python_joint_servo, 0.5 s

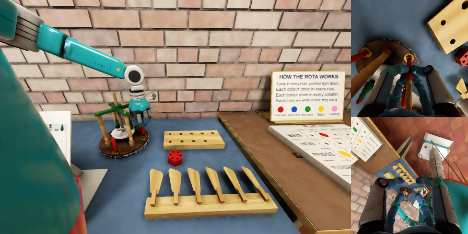R joints 81 107 -51 129 -46 79 77, 299 -299 1256, 11 40 -91, -87 48 11, 40, tips 0 -26 123, 27 0 123, 0 27 123, -27 0 123. L joints 24 85 -50 102 -100 64 -12, 349 505 885, 0 0 -100, 81 -59 0, 8, tips 0 10 123, 10 0 122, 0 -11 123, -11 0 123. Torso joints 543. Base. Head 46 28. Camera 139 66 1165, 61 64 -47, 72 -70 0
right.servo_j([1.409, 1.875, -0.885, 2.254, -0.799, 1.374, 1.340])
right.gripper.move(0.040)
right.move_thumb(0.000, -0.026, 0.123)
right.move_index(0.027, 0.000, 0.123)
right.move_middle(0.000, 0.027, 0.123)
right.move_ring(-0.027, 0.000, 0.123)
left.servo_j([0.411, 1.476, -0.865, 1.783, -1.746, 1.118, -0.209])
left.gripper.move(0.008)
left.move_thumb(0.000, 0.010, 0.123)
left.move_index(0.010, 0.000, 0.122)
left.move_middle(0.000, -0.011, 0.123)
left.move_ring(-0.011, 0.000, 0.123)
torso.move(0.543)
base.move(0.000, 0.000, 0.000)
head.move(0.802, 0.487)

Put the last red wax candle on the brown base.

left.servo_j([0.408, 1.456, -0.872, 1.757, -1.757, 1.109, -0.220])
left.gripper.move(0.000)
left.move_thumb(0.000, -0.007, 0.112)
left.move_index(-0.013, 0.000, 0.106)
left.move_middle(0.000, 0.015, 0.105)
left.move_ring(0.013, 0.000, 0.107)
